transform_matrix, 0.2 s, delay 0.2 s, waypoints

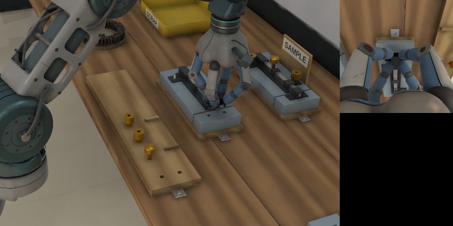R 625 163 73, -1 -1 -100, -85 52 0, 22, tips 0 -22 155, 19 0 155, 0 20 155, -22 0 155. Base. Camera 335 -836 730, 15 81 -57, 99 -16 3
matrix: -0.522 -0.853 -0.005 0.625 -0.853 0.522 -0.009 0.163 0.010 0.000 -1.000 0.073; gripper: 0.022; thumb: 0.000 -0.022 0.155; index: 0.019 0.000 0.155; middle: 0.000 0.020 0.155; ring: -0.022 0.000 0.155
base: 0.000 0.000 0.000

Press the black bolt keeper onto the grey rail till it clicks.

matrix: -0.521 -0.854 0.000 0.627 -0.854 0.521 0.001 0.164 -0.001 0.001 -1.000 0.062; gripper: 0.008; thumb: 0.000 0.000 0.142; index: -0.013 0.000 0.133; middle: 0.000 -0.012 0.133; ring: 0.012 0.000 0.132
base: 0.001 0.000 0.000
